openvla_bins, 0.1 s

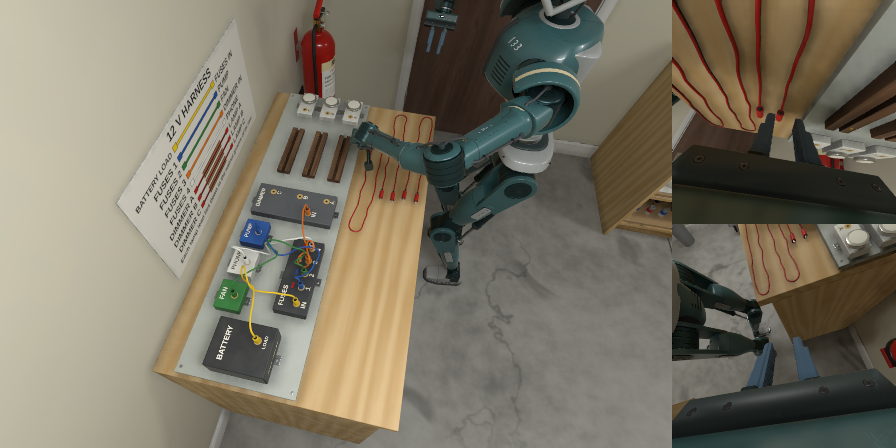R 360 -644 1433, -19 92 35, -95 -26 17, 26. L 118 -273 1310, 14 -9 99, -97 -22 12, 26. Base. Camera 1019, 1 -53 -85

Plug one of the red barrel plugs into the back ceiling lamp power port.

128 128 128 128 128 128 61 130 122 134 137 130 127 59 128 128 128
